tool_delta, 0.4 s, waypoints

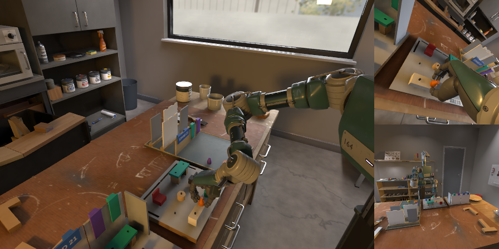R 63 583 530, -3 100 1, -77 -3 64, 23, tips 15 27 124, 24 65 125, 6 65 126, -10 42 57, -22 41 52. Base. Camera 656, 1 49 87, 100 -2 0

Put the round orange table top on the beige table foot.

R500500500500500500541t500480500i500521500m500521500r500499508l500499506 B500500500
